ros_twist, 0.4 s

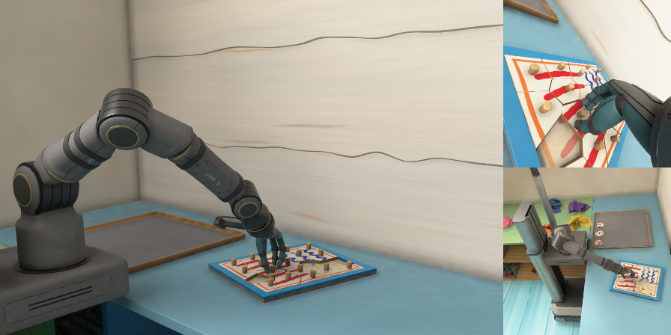R 481 -207 791, 7 2 -100, 97 22 7, 28, tips 10 19 104, 18 60 105, 3 60 105. Base. Camera -435 -1113 1228, 68 71 -16, 72 -69 -3

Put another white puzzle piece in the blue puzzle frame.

twist: {linear: {x: 0.001, y: 0.049, z: 0.059}, angular: {x: 0.00, y: 0.00, z: 0.13}}
gripper: {position: 0.023}
thumb: {thumb_x: -0.002, thumb_y: -0.002, thumb_z: 0.001}
index: {index_x: 0.000, index_y: -0.001, index_z: 0.001}
middle: {middle_x: 0.000, middle_y: 0.002, middle_z: 0.003}
cmd_vel: {linear: {x: 0.000, y: 0.000}, angular: {z: 0.000}}
